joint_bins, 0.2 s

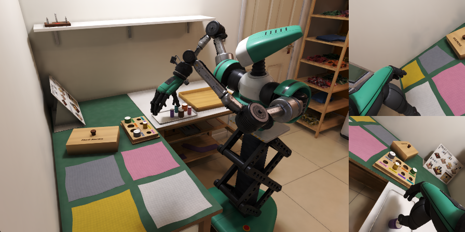R joints 21 146 -68 132 67 9 50, 275 -501 122, 0 0 -100, 99 -17 0, 43, tips 15 17 124, 23 76 125, 6 75 125, -10 40 66, -21 39 60. L joints 98 10 -54 81 48 -107 52, 566 -3 375, 0 0 -100, -100 0 0, 96, tips 15 12 123, 21 -106 124, 4 -106 125, -13 -107 122, -28 -104 102. Torso joints 244. Base. Camera 992 795 815, -45 -76 -47, -86 50 0

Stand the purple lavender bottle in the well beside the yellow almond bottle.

142 125 106 126 98 133 138 115 128 128 128 128 128 128 128 128 128 128 128 128 128 128 128 128 128 128 127 128 128 127 255 128 128 128 128 128 128 128 128 128 128 128 128 128 128 128 128 128 128 128
